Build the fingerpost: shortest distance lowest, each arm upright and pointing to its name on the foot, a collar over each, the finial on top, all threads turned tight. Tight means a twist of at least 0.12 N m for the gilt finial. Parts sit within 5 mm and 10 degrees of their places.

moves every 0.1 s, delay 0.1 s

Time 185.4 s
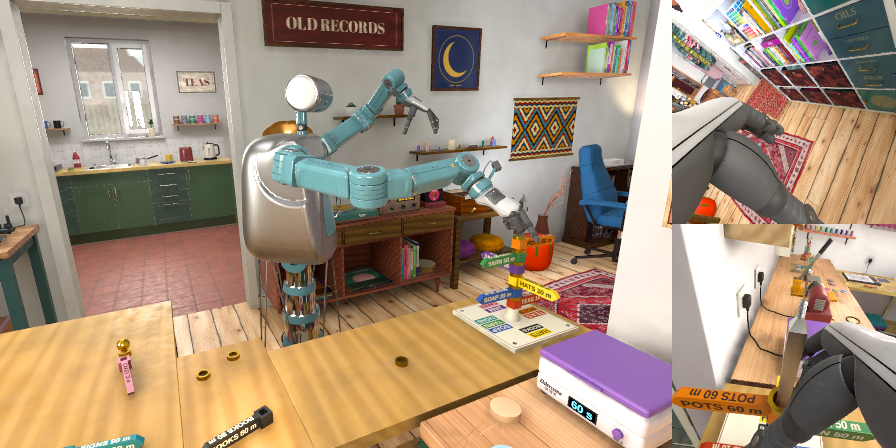C515 R617576494554584508515500401071t515489623i515606624m506543574e518543491 L582517648500600500401500511096t515512623i521394624m504394625e531505708

R484490498t500515501i500489502
R470486497500500501500t500513500i500488501e480492482
R457485496500501502500t500512500i500494499e471490477
R446491496499502505500t500513500e465492476
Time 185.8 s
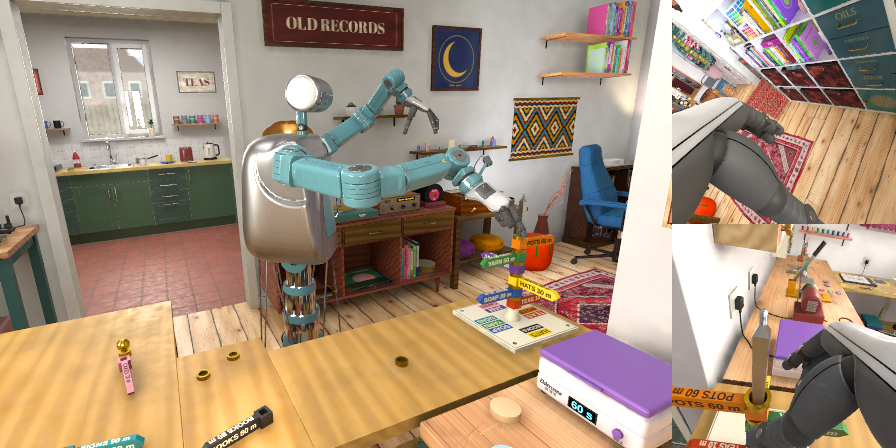C515 R605571492553584508514500401046t516506624i515590627m506543574e510540483 L582517648500600500401500511096t515512623i521394624m504394625e531505708

R439499496499502509500t500508500i500495499
R436505496500503511500t500506500i500490500
R436509496500504511500i500489500
R437513495500504512500i500499500
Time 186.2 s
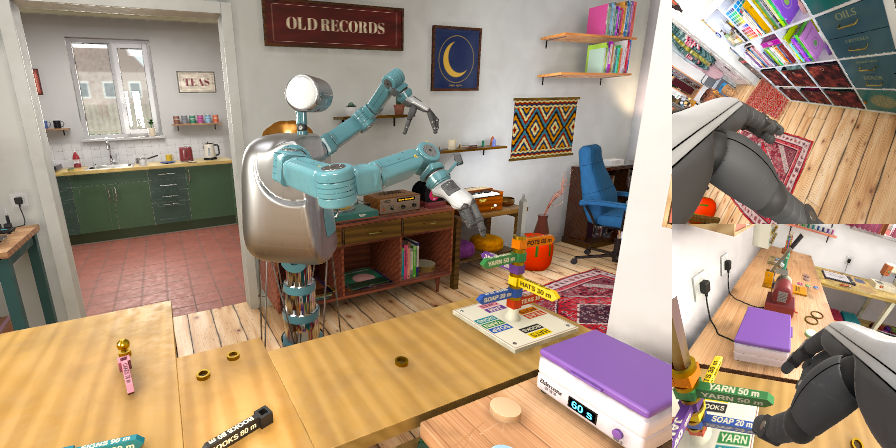C515 R578572489542591504510500400032t516515624i516582626m506543574e494539474 L582517648500600500401500511096t515512623i521394624m504394625e531505708

R437514495500504513500t500508499i500497499m501500498
R437515494500506513500t500498500m501500500
R438515493500507513500t500502500i500492500m500500499
R438516492501509513500t500497500i500498500m500500501
